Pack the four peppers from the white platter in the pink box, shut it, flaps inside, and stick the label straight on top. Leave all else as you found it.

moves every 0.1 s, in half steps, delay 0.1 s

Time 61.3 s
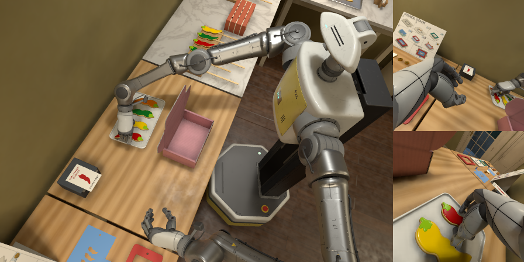C561 R453787392501600498499498400024t515522621i517577623m506547581r490543571e526711446 L491736296481558580597500523030t515473634i525426636m506427635r489425631e603673239

Ri500496501
R510510505500500500500t500504501i500496501
Rt500504501i500496501
Rt501504501i501496501
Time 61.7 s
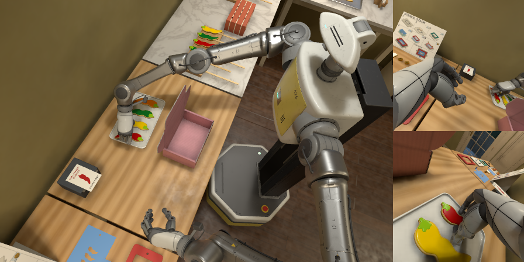C561 R453787392501600498499498400019t516525621i517574623m507547581r490543571e525710447 L491736296481558580597500523030t515473634i525426636m506427635r489425631e604673239

R508510503t501504501i501496501
Rt500501501i500496501
Rt500502500i500498500m500500499
Rm500500497r500501497
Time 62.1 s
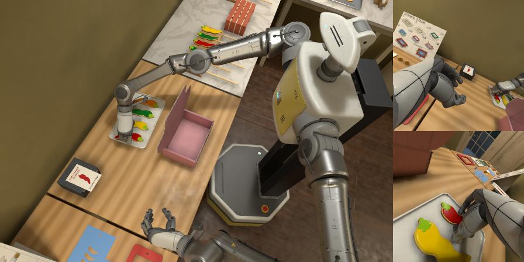C561 R453786392501600498499498400016t516527622i518571623m507547581r490543571e525710446 L491736296481558579597500523030t515473634i525426636m506427635r489425631e604673239

Rt500503500i500498500m500500496r500500497
Rt500503500r500500497
Rm500500497r500500497
hold
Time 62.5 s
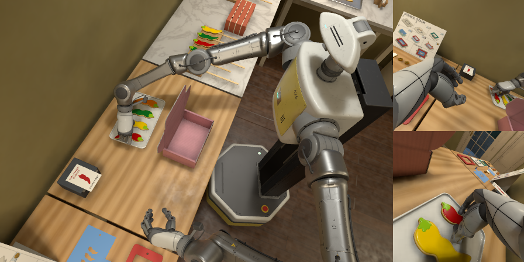C561 R453787392501600498499498400016t516527621i518572623m507547577r490544568e525710446 L491736296481558579597500523030t515473634i525426636m506427635r489425631e604673239

hold
R510502505
R510494505
R508488505
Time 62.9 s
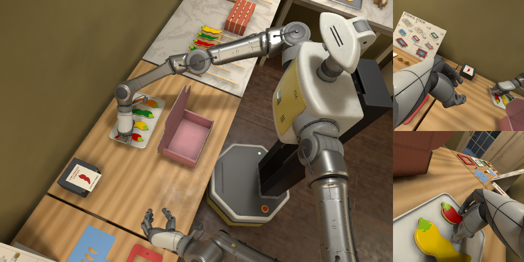C561 R453786392501600498499498400016t516527622i518572623m507547575r490544566e525708448 L491736296481558580597500523030t515473634i525426636m506427635r489425631e604673239

R506482505t500503500m500500499
R506476501i500497499
R506476501
R506484503
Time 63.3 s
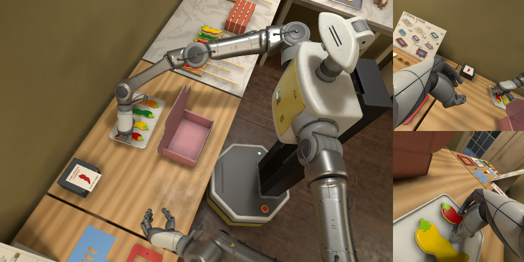C561 R453783392501600498499498400016t516528622i518572624m507547574r490544566e523703452 L491736296481558579597500523030t515473634i525426636m506427635r489425631e604673239

hold
hold
hold
R506472503
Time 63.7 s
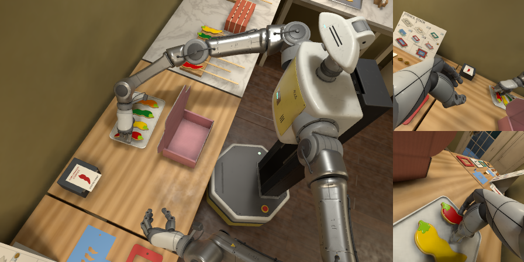C561 R453783392501600498499498400015t516528622i518572624m507547574r490544566e523703452 L491736296481558579597500523030t515473634i525426636m506427635r489425631e604673239

R506444503498502500500
R508418503492510501500
R514406503484520502500
R522392500476528504500
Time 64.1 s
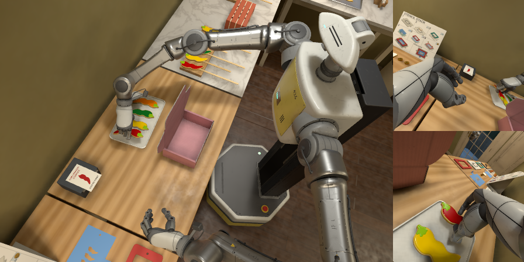C561 R454771392500600495495495400015t516528622i518572624m507547574r490544566e521688464 L491736296481558580597500523030t515473634i525426636m506427635r489425631e604673239

R531384495473532505500
R541380488473534507500
R548376485473536509500
R554378481475536508500
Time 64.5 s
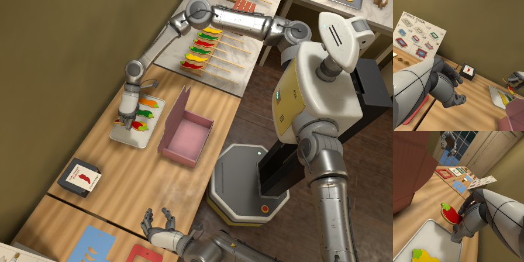C561 R459748390492597478473477407015t516528622i518572624m507547574r490544566e525672485 L491736296481558580597500523030t515473634i525426636m506427635r489425631e604673239

R561382478479534506500
R567386475481532504500
R573392471484532502500
R584400468488532499500
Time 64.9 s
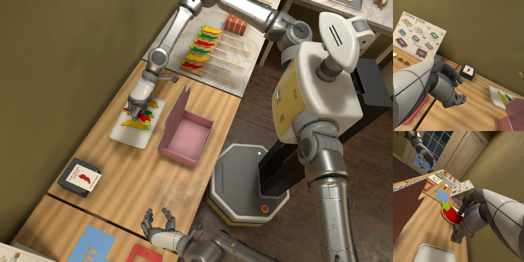C561 R471723384481593468452463420015t516528622i518572624m507547574r490544566e532653493 L491736296481558580597500523030t515473634i525426636m506427635r489425631e604673239

R592410465493530493500
R602424462495530487500
R609440457500532484500
R613470451504536478500
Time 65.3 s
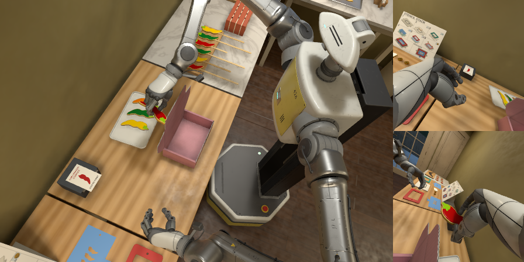C561 R490706377479592467434462435015t516528622i518572624m507547574r490544566e538628485 L491736296481558580597500523030t515473634i525426636m506427635r489425631e604673239

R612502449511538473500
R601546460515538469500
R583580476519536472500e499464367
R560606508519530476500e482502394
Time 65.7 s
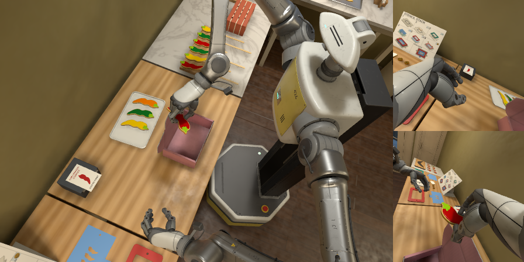C561 R512710369490597478413480454015t516528622i518571624m507547574r490544566e541614461 L491736296481557580597500523030t515473634i525426636m506427635r489425631e603673239

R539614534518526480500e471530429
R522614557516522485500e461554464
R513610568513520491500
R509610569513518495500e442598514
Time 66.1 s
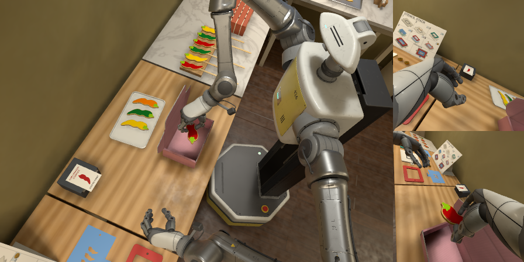C561 R519733376499600491405496469013t516529622i518570623m507547574r490544566e534624453 L491736296481558579597500523030t515473634i525426636m506427635r489425631e603673239

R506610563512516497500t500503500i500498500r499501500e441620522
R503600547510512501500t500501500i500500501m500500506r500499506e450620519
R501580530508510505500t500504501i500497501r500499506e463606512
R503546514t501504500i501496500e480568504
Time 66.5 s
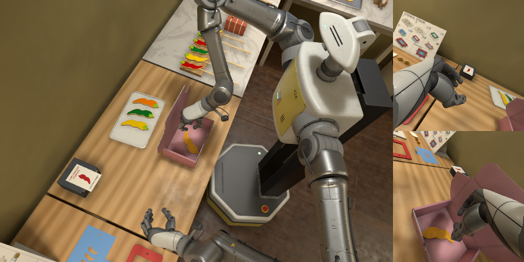C561 R519754388500600498402499479010t517531622i518569624m507547577r489543569e524647457 L491736296481558579597500523030t515473634i525426636m506427635r489425631e604673239

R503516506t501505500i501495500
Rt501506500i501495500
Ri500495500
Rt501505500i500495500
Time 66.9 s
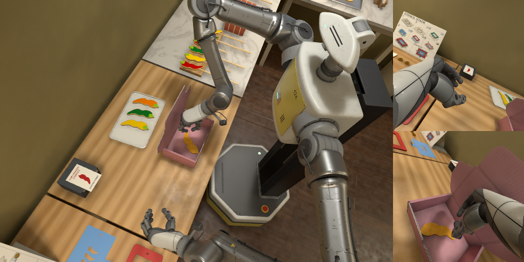C561 R519758389498600499402498481001t517537622i519563624m507547580r489543572e523650457 L491736296481558579597500523030t515473634i525426636m506427635r489425631e604673239

Rt501505500i500495500
R502500502t500499500i500502500
R504510500496498500500t499494500i499506500
R506522497492496499500t499490500i499510500e492548523
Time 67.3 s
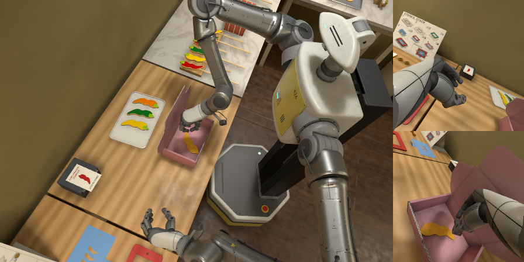C561 R519759389498600499402498481000t518541622i519561624m507547580r489543572e523651458 L491736296481558580597500523030t515473634i525426636m506427635r489425631e604673239

R506530497490494497500t498489500i498511500e490568539
R506530499490494497500t498489500i498511499e492562539
R506530499490494499500t498488500i498511499
R508530497490494499500i499508500
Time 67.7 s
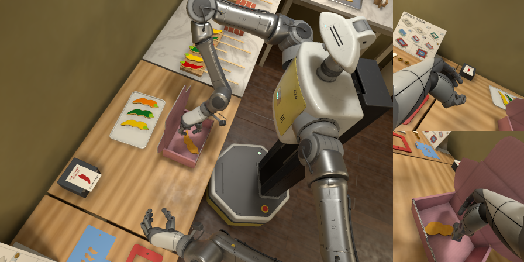C561 R520765388500600493403499477017t516528622i517574624m507547580r489543572e521663465 L491736296481558579597500523030t515473634i525426636m506427635r489425631e604673239

R509530495490494499500
R507530495490494497500i500502500
R506532497490494497500
R506530499490496497500
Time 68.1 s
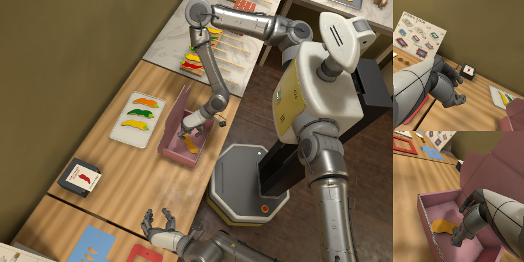C561 R521771386502599487404499473027t515521622i517581624m507547580r489543572e521672469 L491736296481558579597500523030t515473634i525426636m506427635r489425631e604673239

R506518499492498499500e502540520
hold
hold
R502498502
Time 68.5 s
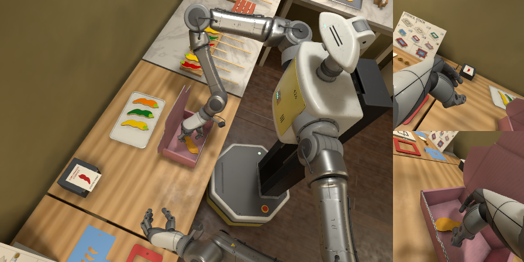C561 R522775386503598483404498472027t515521622i517581624m507547580r489543572e521677472 L491736296481558579597500523030t515473634i525426636m506427635r489425631e604673239

R502502502
R500520502
R500540502
R502548504e501540494
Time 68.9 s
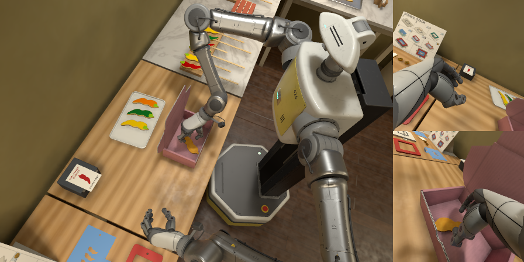C561 R522777385503598483404498472027t515521622i517581623m507547580r489543572e521681472 L491736296481558579597500523030t515473634i525426636m506427635r489425631e604673239

R502542504e502538496
R500534502e504536502
R502528502e506538505
R502518502e505530507
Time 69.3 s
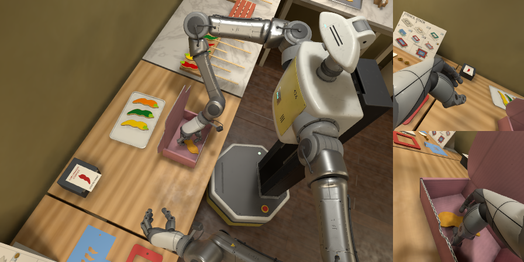C561 R522786386504598483404498472027t515521622i517581623m507547580r489543572e522689472 L491736296481558579597500523030t515473634i525426636m506427635r489425631e604673239

Re502512500
Rt500503501i500497500
Rt500505501i500495500
hold
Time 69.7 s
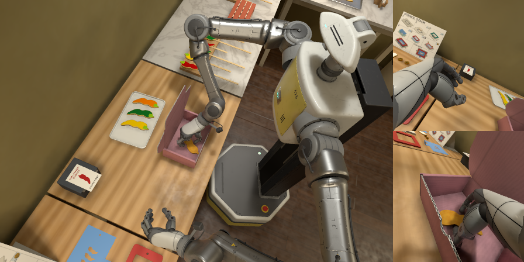C561 R522787386503598483404498472026t515521621i517580623m507547580r489543572e522689472 L491736296481558579597500523030t515473634i525426636m506427635r489425631e603673239

Ri501495501
Rt501505501i501495501
hold
Rt501504500i501495500
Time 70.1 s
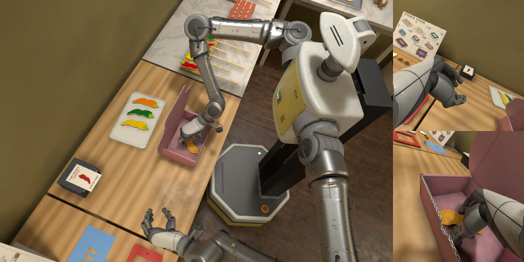C561 R522787386503598483404498472020t515525622i518575624m507547580r489543572e522689472 L491736296481558579597500523030t515473634i525426636m506427635r489425631e603673239

Rt500504500i500495500
Rt501504500i500495500
Rt500500501i500499499
Rt500502500i500497499m500500498r500501498
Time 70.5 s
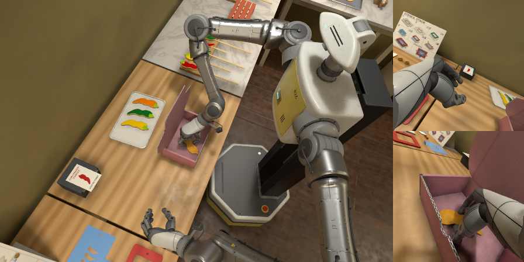C561 R521787386503598483404498472016t516527622i518572624m507547580r489543572e522689472 L491736296481558579597500523030t515473634i525426636m506427635r489425631e603673239

Rt500502500m500500497r500500497
Rt500502500m500500496r500500497
Rt500502500m500500497r500500497
R504502502
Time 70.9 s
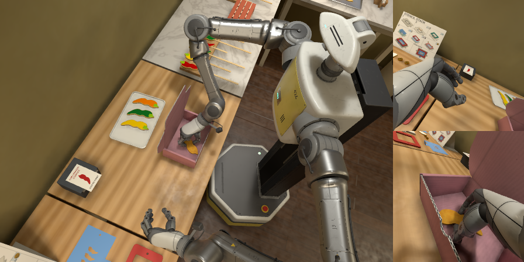C561 R522787386503598483404498472016t516527621i518572623m507547576r489543569e522689472 L491736296481558579597500523030t515473634i525426636m506427635r489425631e603673239

R504498502
R502492502t500502500m500500498r500501498
R502486502
R502482502t500502500i501497499
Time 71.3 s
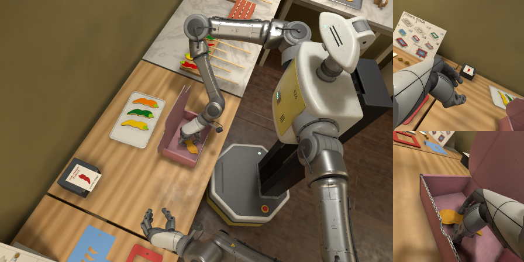C561 R522786386503598483404498472016t516527622i518572623m507547574r489545566e522689473 L491736296481558579597500523030t515473634i525426636m506427635r489425631e604673239

R502480502t500502500
R502482500t500502500
Rt500503499
R502496502
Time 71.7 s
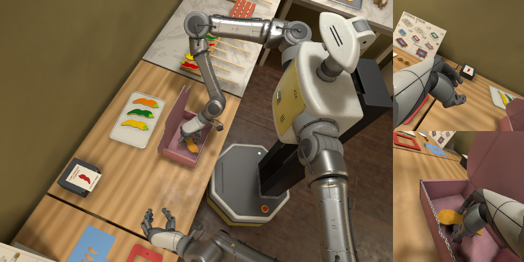C561 R522783386503598483404498472016t516527622i518571623m507547573r489545565e522686473 L491736296481558579597500523030t515473634i525426636m506427635r489425631e604673239

hold
hold
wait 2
R500500502
hold
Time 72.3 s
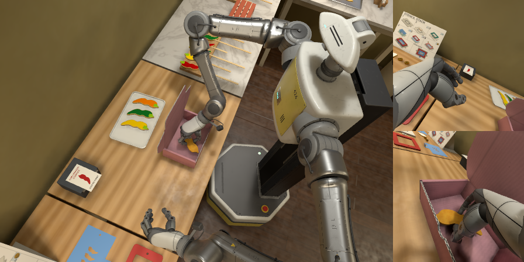C561 R522783386503598483404498472016t516527622i518571623m507547573r489545565e522686473 L491736296481558579597500523030t515473634i525426636m506427635r489425631e604673239

hold
hold
R499498508500512500500
R495498514500524500500
R494500518500530500500e499510490
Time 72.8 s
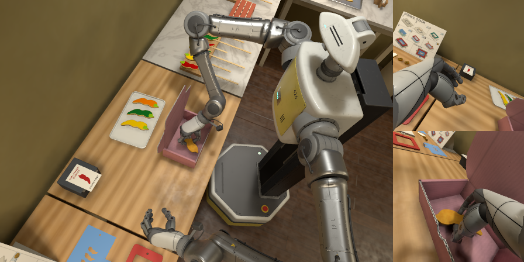C561 R521783387503598483403499477016t516527622i518571623m507547573r489545565e522688473 L491736296481558579597500523030t515473634i525426636m506427635r489425631e604673239

R494500518500530500500e501516490
R494502516500528502500e506532505
R495504514500524502500e511546513
R497512512502516500500e509540509
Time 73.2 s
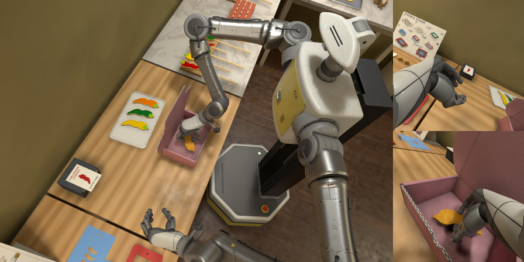C561 R519783390499598482400498497016t516527622i518571623m507547573r489545565e523693474 L491736296481558580597500523030t515473634i525426636m506427635r489425631e604673239

R499518506t500502500i500498500e506530499
R502514502t500501500i500499500e503516494
R504506500t500499500i500501500e500504498
Re500502498
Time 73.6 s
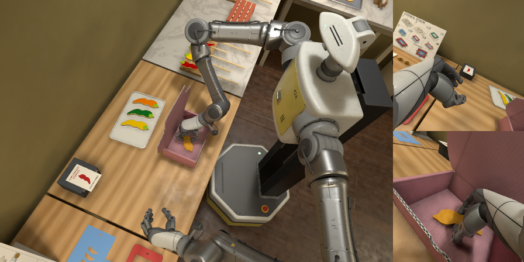C561 R519786391498599483400499502016t516527622i518572624m507547573r489545565e524697474 L491736296481558579597500523030t515473634i525426636m506427635r489425631e604673239

Rt500499500
Rt500499500i500501500
Rt500497500i500503500
Rt499496500i499504500
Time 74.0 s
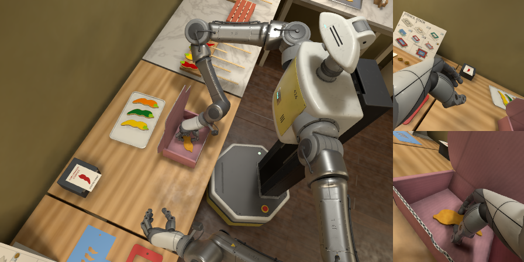C561 R519787391498599483400499502018t516526622i518573624m507547573r489545565e524697475 L491736296481558579597500523030t515473634i525426636m506427635r489425631e604673239

Ri499505500m500500503r500499502
Rt500499500m500500505r500499504
Rm500500505r500499505
Rm500500504
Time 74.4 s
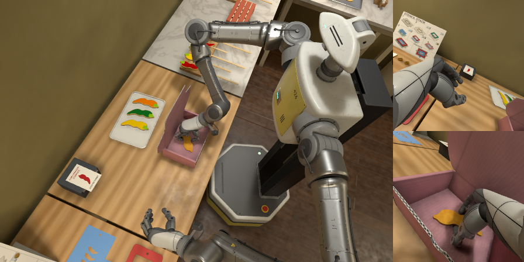C561 R519787391498599483400499502024t515522622i517578624m507547577r489544568e524697475 L491736296481558579597500523030t515473634i525426636m506427635r489425631e604673239

Rr500500502
hold
hold
R502478502
R500454502e494464503
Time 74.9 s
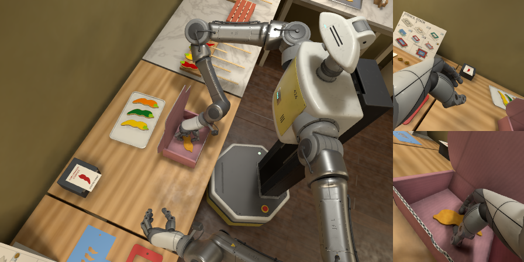C561 R519786391498599483400499502024t515523622i517579624m507547580r489544571e524697475 L491736296481558579597500523030t515473634i525426636m506427635r489425631e604673239

R500424502e491440505
R502402500t500498500i500502500e491422507
R502388496510492499500t499497500i499503500e489396491
R501382488520482498500e491372469
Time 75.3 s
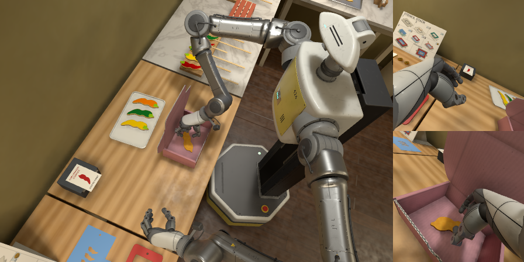C561 R519770390498599483400498501025t515522622i517580624m507547580r489544571e522681475 L491736296481558580597500523030t515473634i525426636m506427635r489425631e604673239

R499374470532472497500e493346445
R496370455537462496500e507334432
R493366451533458493500e524338442
R488364459523458490500
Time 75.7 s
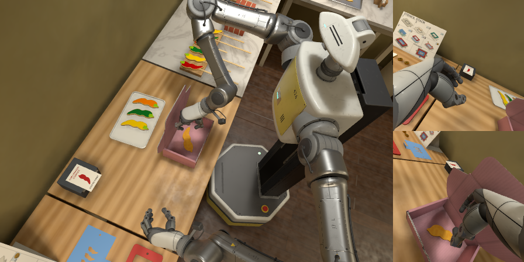C561 R518745385502600505402503480028t515520622i516581624m507547580r489544571e524650464 L491736296481558580597500523030t515473634i525426636m506427635r489425631e604673239

R480364484513458489500
R467368511505456488500
R452384539497456488500
R438406556491456487500e548464599
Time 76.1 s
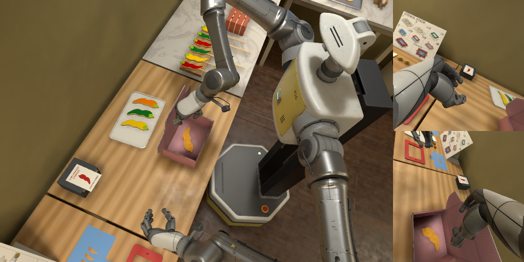C561 R513718383506599515413512452028t515520622i516581624m507547580r489544571e534630475 L491736296481558580597500523030t515473634i525426636m506427635r489425631e604673239

R423448563487456489500e533500590
R411488561487456493500
R406536557490458495500
R404566553492460497500
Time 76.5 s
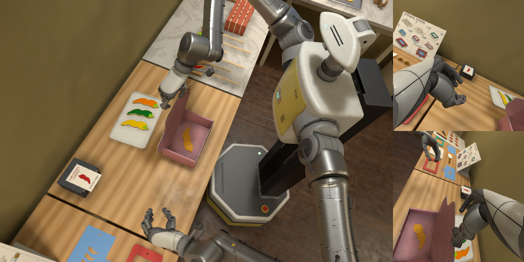C561 R497710394510599509433513427028t515520622i516581624m507547580r489544571e538634490 L491736296481558579597500523030t515473634i525426636m506427635r489425631e604673239

R411592545494462499500
R418602540496464502500
R426610535498466504500e463600488
R431614529497466506500e466604480
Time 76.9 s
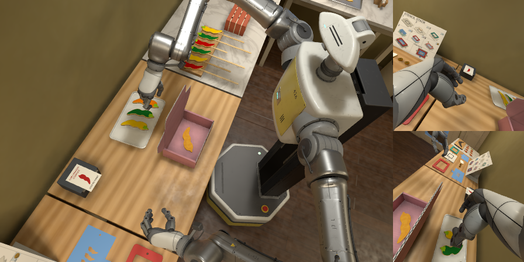C561 R478729402509599507455511411028t515520622i516581624m507547580r489544571e531653491 L491736296481558579597500523030t515473634i525426636m506427635r489425631e604673239

R435618524497468508500e468612475
R440620522495470508500e471622469
R446624521493470507500e480626464
R454624516491472507500e486626456
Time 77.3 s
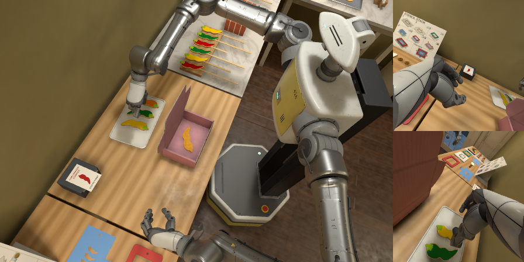C561 R464753407505600505475506403028t515520622i516581624m507547580r489544571e526677486 L491736296481558579597500523030t515473634i525426636m506427635r489425631e604673239

R471608511489476507500
R487584507489480507500
R498544504493488505500
R502516502
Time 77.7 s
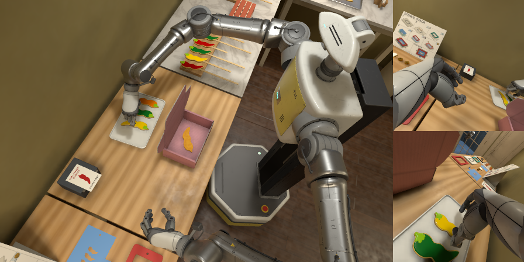C561 R458774408501600498491498400028t515520622i516581624m507547580r489544571e526695481 L491736296481558579597500523030t515473634i525426636m506427635r489425631e604673239

hold
hold
hold
hold
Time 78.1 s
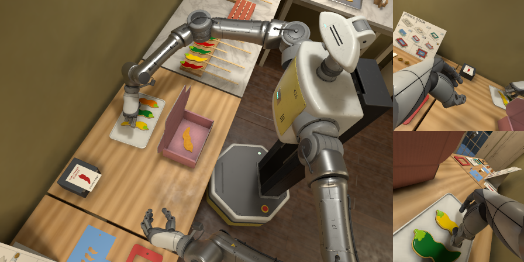C561 R458775408500600498491498400028t515520622i516581624m507547580r489544571e526695481 L491736296481558580597500523030t515473634i525426636m506427635r489425631e604673239

R504518504
R506540505
R508548503
R504540502
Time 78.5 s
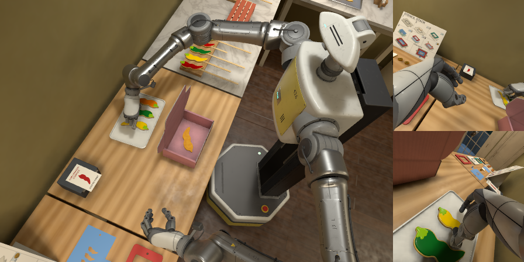C561 R458781409500600498491498400028t515520622i516581624m507547580r489544571e526699479 L491736296481558579597500523030t515473634i525426636m506427635r489425631e604673239

R504534500e500522480
R504526502e498516482
R504514500
R502504502
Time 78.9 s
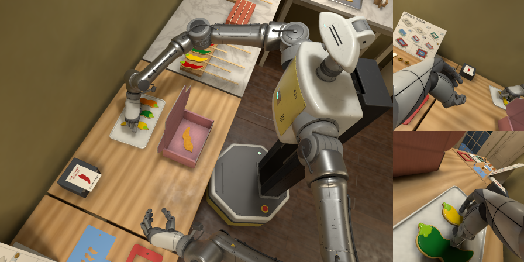C561 R458786409500600498491498400028t515520622i516581623m507547580r489544571e526702477 L491736296481558579597500523030t515473634i525426636m506427635r489425631e604673239

hold
Rt500502501i500499501
Rt501505501i501495501
hold
Rt501505500i501495500
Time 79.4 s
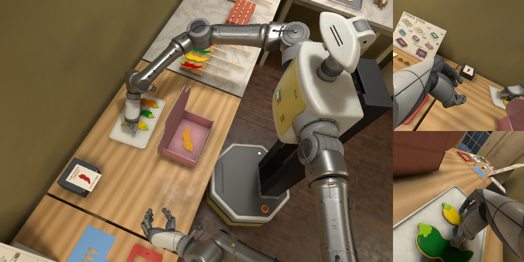C561 R458786409500600498491498400025t515522622i517579624m507547580r489544571e526702477 L491736296481558579597500523030t515473634i525426636m506427635r489425631e604673239

Rt501504500i501495500
Rt500504500i500495500
Rt501504500i500495500
Rt501504500i500495500
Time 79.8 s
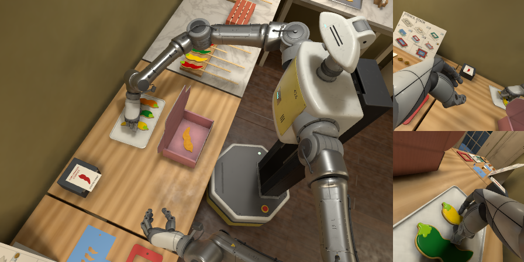C561 R458786409500600498491498400018t516527622i518574623m507547580r489544571e526702477 L491736296481558579597500523030t515473634i525426636m506427635r489425631e604673239

Rt501504500
Rt500501500i500498500
Rt500502500m500500497r500500498
Ri500497499r500500497
Rt500503500m500500496r500500497
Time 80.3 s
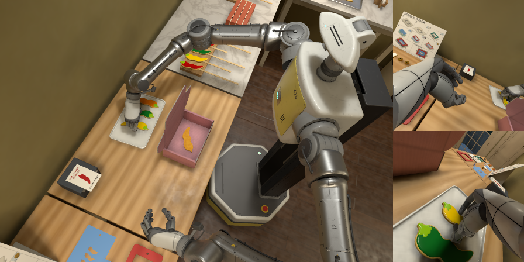C561 R458786409500600498491498400015t516528622i518573623m507547578r489544569e526702477 L491736296481558579597500523030t515473634i525426636m506427635r489425631e604673239

R504498502m500500497r500500497
R504494502
R504488502
R504482502m500500499r500501499
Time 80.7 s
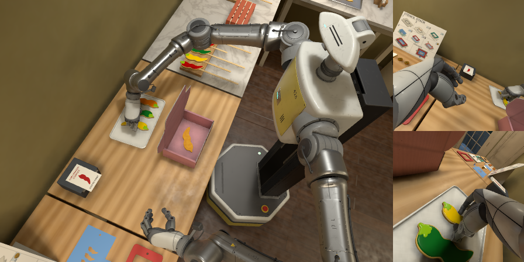C561 R458786409500600498491498400015t516528622i518572623m507547575r489544566e526702478 L491736296481558579597500523030t515473634i525426636m506427635r489425631e604673239

R504478502
R502480502
R502486502
hold
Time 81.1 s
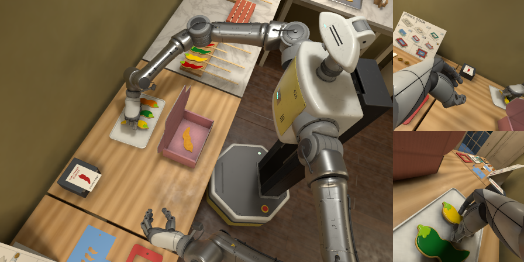C561 R458783409500600498491498400015t516528622i518572623m507547574r489545566e526700479 L491736296481558579597500523030t515473634i525426636m506427635r489425631e604673239

hold
hold
R502470500
R504440500500502500500
R506410501504508498500e496430522
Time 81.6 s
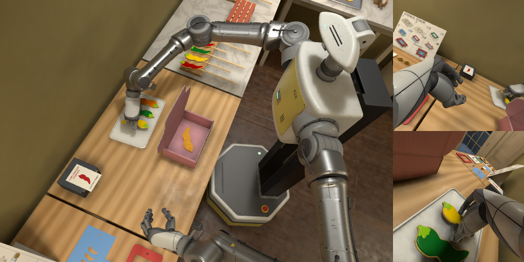C561 R458779409500600498491498400015t516528622i518572623m507547574r489545566e526696481 L491736296481558580597500523030t515473634i525426636m506427635r489425631e604673239

R514394499510516497500e494404521
R524378496512522497500e498386524
R537372496510526497500e505384527
R545368494508528499500e515382528
